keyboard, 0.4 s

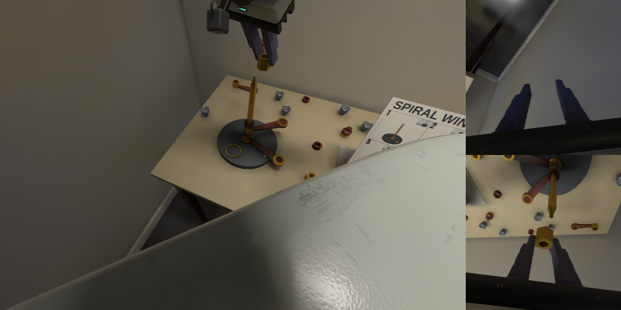R 81 211 424, 35 83 42, -77 0 63, 30. L -540 287 5, -17 90 40, -92 0 -39, 47. Base. Head -23 57. Camera 546, 0 84 54, 100 0 0

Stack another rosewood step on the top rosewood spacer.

R> a20 f6 s13 e5 x30
